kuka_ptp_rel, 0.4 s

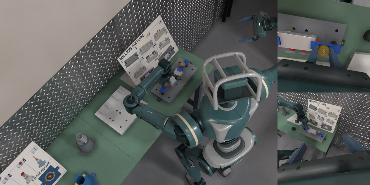R joints 4 69 58 121 -62 95 -21, 317 -352 401, 61 60 -52, 77 -60 21, 110. L joints 85 27 -90 100 -95 89 -93, 440 69 94, 0 0 -100, -24 97 0, 31. Torso joints 380. Base. Camera -376 571 1721, 46 -18 -87, -53 -84 -11

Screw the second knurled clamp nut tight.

R: PTP_REL {A1 -0.19, A2 -0.59, A3 0.04, A4 0.33, A5 -0.30, A6 0.12, A7 -0.17}
L: PTP_REL {A1 0.70, A2 0.05, A3 -1.44, A4 0.06, A5 0.29, A6 -1.29, A7 -46.51}
L: GRIP(20.4)
SET_torso({t1 3.0})
